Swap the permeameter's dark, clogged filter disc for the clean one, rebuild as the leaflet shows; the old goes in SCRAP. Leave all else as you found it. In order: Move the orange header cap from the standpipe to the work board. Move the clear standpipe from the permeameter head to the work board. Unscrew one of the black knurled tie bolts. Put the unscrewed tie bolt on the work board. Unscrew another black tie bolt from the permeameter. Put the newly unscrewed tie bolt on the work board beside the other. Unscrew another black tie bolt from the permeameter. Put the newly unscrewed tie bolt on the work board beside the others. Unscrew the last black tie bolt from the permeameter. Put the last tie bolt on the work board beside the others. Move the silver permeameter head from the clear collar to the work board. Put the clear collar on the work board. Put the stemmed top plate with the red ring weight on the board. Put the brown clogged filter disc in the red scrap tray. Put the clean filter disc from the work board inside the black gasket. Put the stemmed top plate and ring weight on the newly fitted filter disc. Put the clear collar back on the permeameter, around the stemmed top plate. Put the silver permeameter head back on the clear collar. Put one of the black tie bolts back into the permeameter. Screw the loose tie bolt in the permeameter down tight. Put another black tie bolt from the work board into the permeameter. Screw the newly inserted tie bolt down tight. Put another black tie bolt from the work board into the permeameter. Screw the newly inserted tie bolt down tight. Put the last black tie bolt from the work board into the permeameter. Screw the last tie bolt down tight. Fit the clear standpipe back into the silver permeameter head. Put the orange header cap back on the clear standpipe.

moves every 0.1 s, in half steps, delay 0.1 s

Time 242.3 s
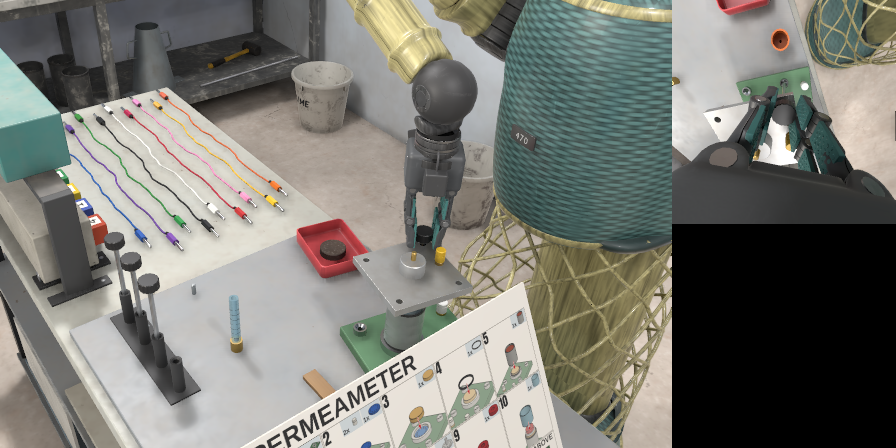C536 R539657461501600500599499483026e486548556

R504502499500608502500
R502502498500612500500e553442485
R502502498500614500500e557442486
R502502498498616500500e566438481
R504502499498618500500e575436476
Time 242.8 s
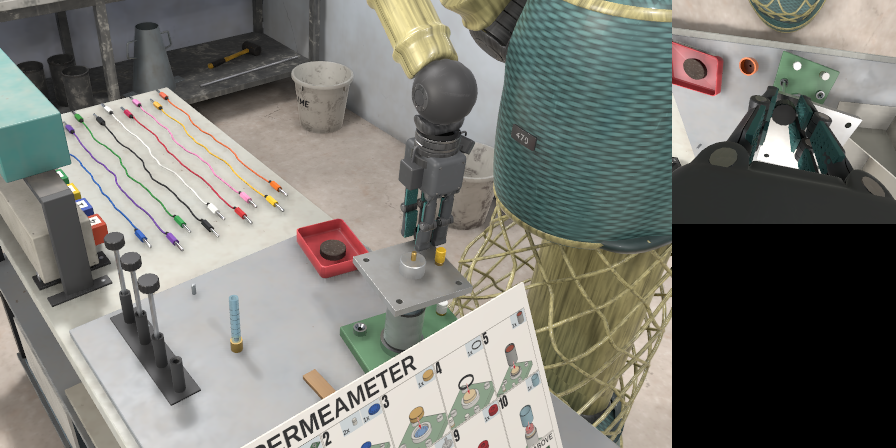C536 R539657461501600500535500406026e500532553

R504502499500618500500e581438476
R504502499500618502500e590440473
R504502499500616502500
R502500498500586500500e573458474
R502500498500538502500
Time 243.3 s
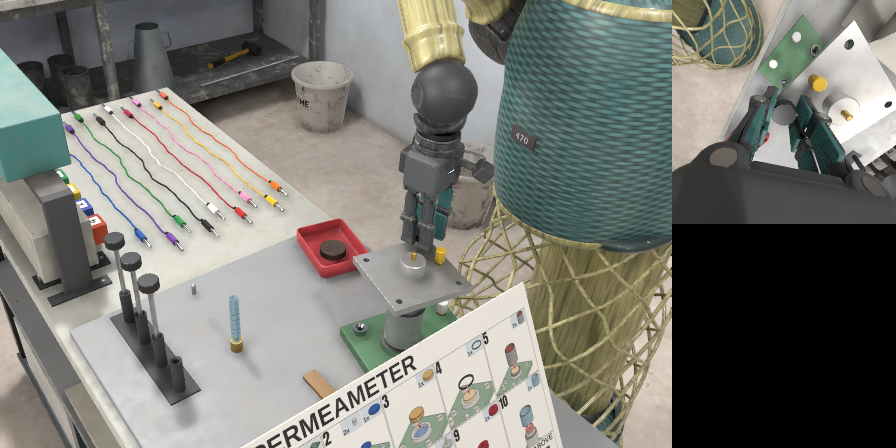C536 R539657461500600500431500428026e522516546

hold
R502500498498500500500
hold
R500500500500500500500
hold
hold
